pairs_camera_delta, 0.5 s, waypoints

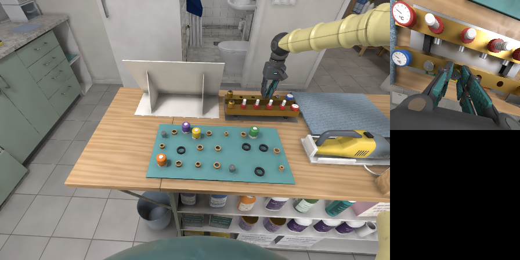R 352 -184 925, 0 70 72, -100 -3 3, 19. Base. Camera 622, 0 -70 -72

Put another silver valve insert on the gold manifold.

position x=+0 y=+7 z=+7 grip=-19 | base forward=+0 left=+0 turn_left=+0.0
